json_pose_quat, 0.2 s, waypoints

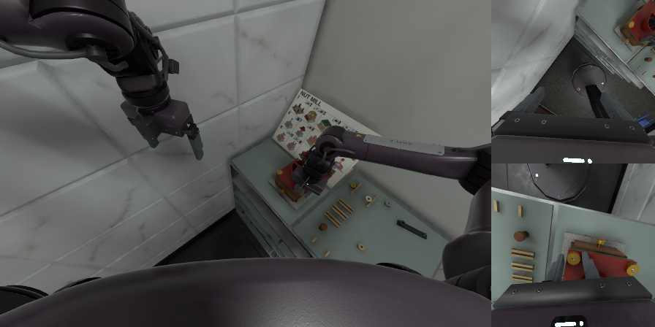R 418 -241 119, -1 0 -100, 62 78 0, 34. L 394 148 440, 0 0 -100, -34 -94 0, 110. Base. Camera 128 -4 744, 57 -2 -82, -4 -100 0
{"right": {"position": [0.418, -0.241, 0.119], "rotation": [0.003, -0.329, -0.944, 0.000], "gripper": 0.034}, "left": {"position": [0.394, 0.148, 0.440], "rotation": [0.001, -0.985, 0.173, 0.002], "gripper": 0.110}, "base": [0.000, 0.000, 0.000]}

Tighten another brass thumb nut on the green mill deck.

{"right": {"position": [0.418, -0.240, 0.119], "rotation": [-0.001, -0.095, -0.995, -0.001]}}
